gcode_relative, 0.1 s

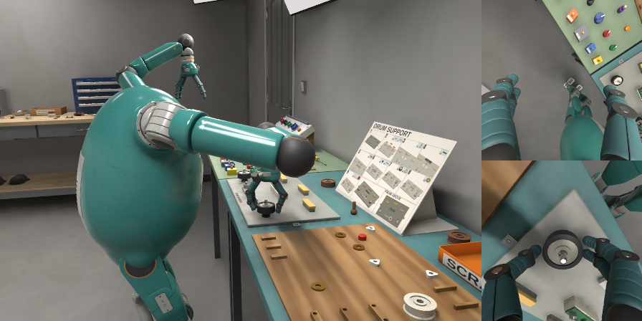R 323 -152 37, -1 1 -100, -67 74 2, 63, tips 0 -40 145, 12 40 146, -12 40 146. L 249 542 348, 5 2 -100, 65 -76 2, 126, tips 0 75 145, 12 -74 147, -12 -74 147. Base. Camera -123 -1192 469, 32 92 -24, 94 -34 -2

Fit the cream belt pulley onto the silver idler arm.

T1 G91 G1 X0.0 Y0.0 Z0.0 A0.0 B0.0 C0.0 S66.6
